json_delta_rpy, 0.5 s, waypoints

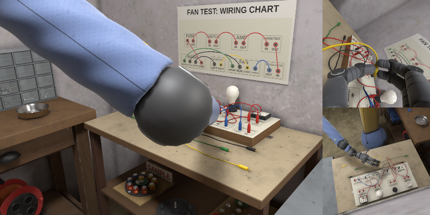R 875 -298 162, 72 69 -9, 39 -29 88, 2, tips 0 -13 159, 15 11 160, -15 12 161. Base. Camera -93 -909 496, 75 58 -32, 60 -80 -4

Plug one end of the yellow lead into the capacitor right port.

{"arm": {"position": {"x": 29.1, "y": -11.6, "z": -11.3}, "rotation": {"roll": 29.1, "pitch": 23.0, "yaw": -10.7}, "grip": 0.00, "thumb": {"thumb_x": 0.0, "thumb_y": 17.0, "thumb_z": -11.0}, "index": {"index_x": 0.0, "index_y": -12.0, "index_z": -7.2}, "middle": {"middle_x": 0.0, "middle_y": -15.0, "middle_z": -9.0}}}
